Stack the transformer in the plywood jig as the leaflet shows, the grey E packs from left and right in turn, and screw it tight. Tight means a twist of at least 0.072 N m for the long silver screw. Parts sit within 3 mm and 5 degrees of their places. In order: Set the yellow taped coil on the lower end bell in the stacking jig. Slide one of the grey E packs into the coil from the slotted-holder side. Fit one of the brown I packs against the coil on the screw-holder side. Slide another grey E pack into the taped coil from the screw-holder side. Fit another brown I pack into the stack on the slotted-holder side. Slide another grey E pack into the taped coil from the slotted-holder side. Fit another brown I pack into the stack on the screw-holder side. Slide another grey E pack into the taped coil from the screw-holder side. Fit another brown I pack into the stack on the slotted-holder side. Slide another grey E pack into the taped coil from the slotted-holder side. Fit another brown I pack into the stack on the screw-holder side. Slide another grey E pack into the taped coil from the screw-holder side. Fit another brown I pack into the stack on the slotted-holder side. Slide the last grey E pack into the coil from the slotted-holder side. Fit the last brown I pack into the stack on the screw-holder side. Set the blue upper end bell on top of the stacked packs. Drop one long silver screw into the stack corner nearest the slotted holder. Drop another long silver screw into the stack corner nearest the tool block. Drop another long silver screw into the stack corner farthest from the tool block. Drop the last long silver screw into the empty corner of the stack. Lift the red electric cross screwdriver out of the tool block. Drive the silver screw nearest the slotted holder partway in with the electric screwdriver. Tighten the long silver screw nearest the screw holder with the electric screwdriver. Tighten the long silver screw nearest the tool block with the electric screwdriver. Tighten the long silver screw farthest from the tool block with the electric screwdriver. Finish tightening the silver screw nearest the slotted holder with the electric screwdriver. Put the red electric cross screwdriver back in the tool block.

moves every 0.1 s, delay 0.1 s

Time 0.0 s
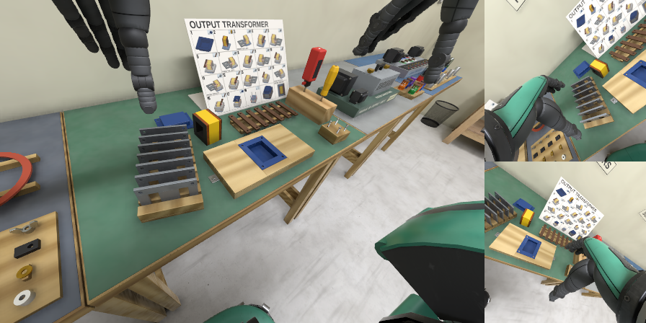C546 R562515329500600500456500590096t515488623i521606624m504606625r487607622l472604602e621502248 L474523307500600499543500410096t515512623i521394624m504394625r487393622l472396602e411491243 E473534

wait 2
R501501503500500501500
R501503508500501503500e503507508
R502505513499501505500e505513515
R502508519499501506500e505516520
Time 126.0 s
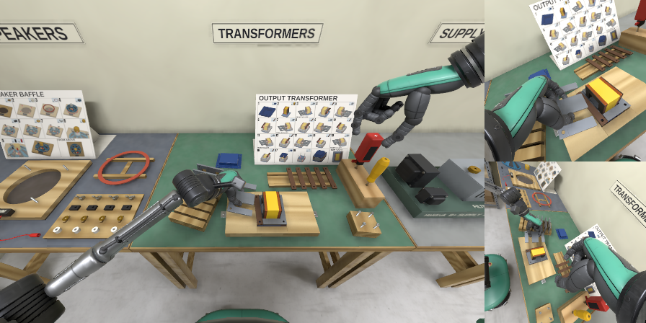C544 R566552326488598488429500571025t515519624i515575625m506543574r490540566l479539560e621555258 L503620335540591498488503401020t514477624i515429626m507455563r490457556l478458551e415594258 E500542

L508519498497492498500t502485496i502516496
L504513498t502486497i501515496
L501507499500499500500t502487497i501514497
hold
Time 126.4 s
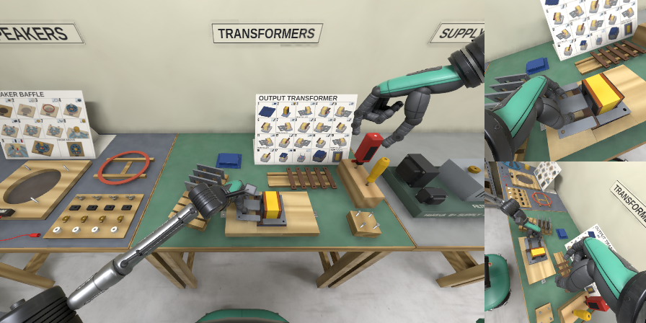C544 R566552326488598488429500571025t515519624i515575625m506543574r490540566l479539560e621555258 L506628334543590498498499400020t514477624i515429625m507455563r490457556l478458551e419597255 E500542

Lt502487497i502513497
Lt502488497
Li502513497
hold
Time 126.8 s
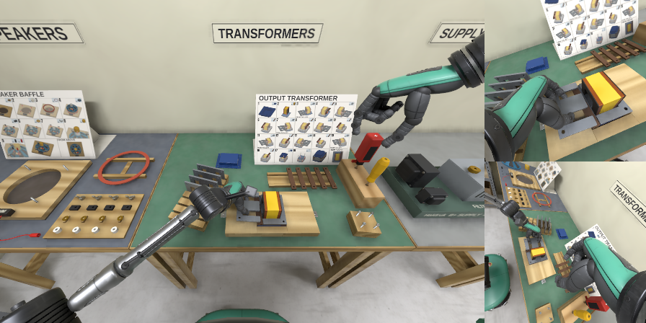C544 R566552326488598488429500571025t515519624i515575625m506543574r490540566l479539560e621555258 L506628334542591499498499400020t515477624i515429626m507455563r490457556l478458551e419597255 E500542

Lt502486497i502515496
Lt502484497i502516496
Lt502483496i502517496
hold
hold
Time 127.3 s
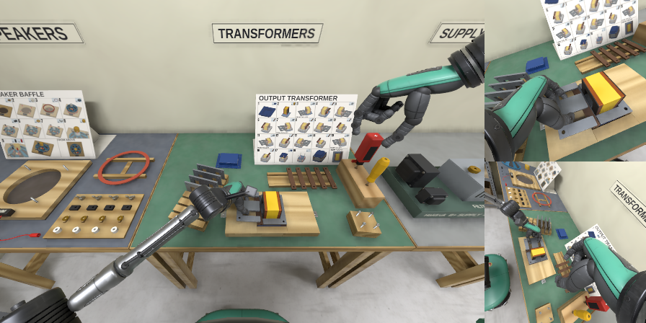C544 R566552326488598488429500571025t515519624i515575625m506543574r490540566l479539560e621555258 L506628334542591499498499400020t515477624i515430625m507455563r490457556l478458551e419597255 E500542

L500500500t502484496i502516496
Lt502485497i502515497
L501500500500499500500i502514497
L501501500t502486497
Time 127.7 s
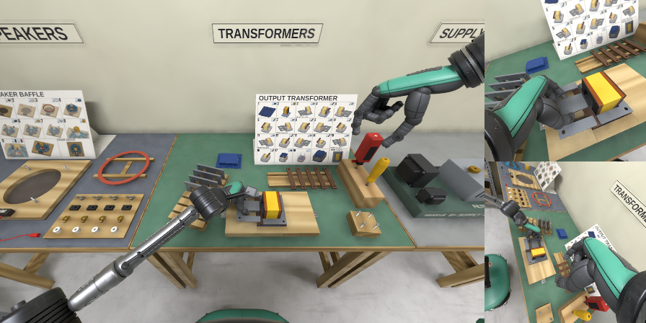C544 R566552326488598488429500571025t515519624i515575625m506543574r490540566l479539560e621555258 L506629334542591499498499400020t515477624i515430626m507455563r490457556l478458551e419597255 E500542

L502502499500499500500t502487498i502513497
L503502499t501488498i501512497
L505501500501499500500t501489498i501511497
L505500500t502490498i501510498
